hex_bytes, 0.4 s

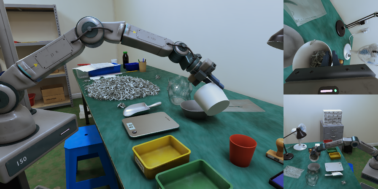R 312 220 697, 73 64 -22, 53 -74 -41, 9. Camera 389, -1 32 95, 100 4 0

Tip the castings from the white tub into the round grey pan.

98E7787FF6669034DEFFC
